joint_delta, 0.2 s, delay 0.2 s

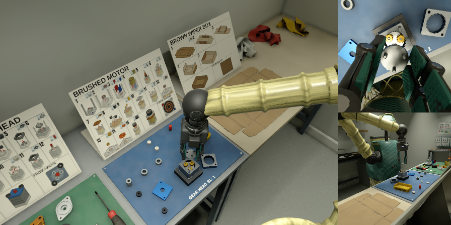R joints 159 34 42 124 -43 -68 84, 533 -126 149, 1 0 -100, -46 -89 -1, 35. Torso joints 448. Camera 113 147 890, 61 -28 -74, -40 -92 1

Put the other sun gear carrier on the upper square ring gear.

R491496490510488521503494
